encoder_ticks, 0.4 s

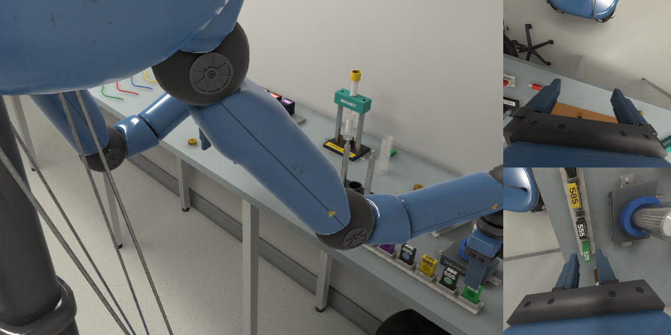R joints 36 30 66 0 -96 64, 514 -526 80, 0 0 -100, 99 -16 0, 32. L joints -13 15 99 0 -114 13, 502 118 131, 0 0 -100, 0 100 0, 94. Torso joints 788. Base. Camera -329 -596 824, 66 49 -56, 60 -80 0
2453,2388,2802,2048,955,2771,32,1899,2214,3177,2048,752,2197,94,788,0,0,2048

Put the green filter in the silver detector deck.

2455,2391,2741,2048,1014,2775,32,1899,2214,3178,2048,752,2197,94,788,0,0,2048
